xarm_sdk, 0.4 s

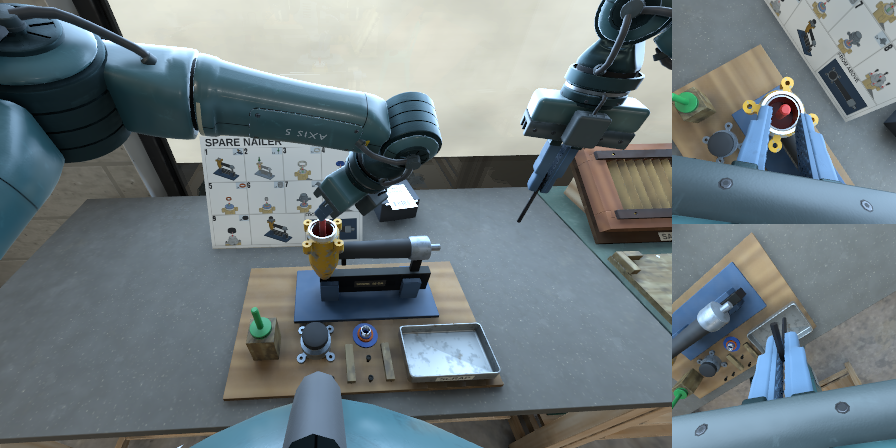R 451 -326 353, 0 1 -100, -39 -92 -1, 4. L 484 -12 290, 41 40 -82, 71 -71 0, 24. Base. Head -3 42. Camera 113 -4 593, 74 -4 -67, -5 -100 0
right.set_servo_cartesian([451.5, -326.3, 353.3, -179.7, 0.3, -22.9])
right.set_gripper_position(33)
left.set_servo_cartesian([484.1, -12.1, 290.0, 179.7, -34.8, 45.1])
left.set_gripper_position(182)
base.move(0.0, 0.0, 0.0)
head.move(-3.0, 42.3)

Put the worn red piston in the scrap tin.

right.set_servo_cartesian([451.4, -326.5, 353.4, -179.7, 0.3, -22.9])
right.set_gripper_position(3)
left.set_servo_cartesian([498.0, -1.0, 288.9, 179.7, -34.9, 45.0])
base.move(-0.2, 0.1, 0.0)
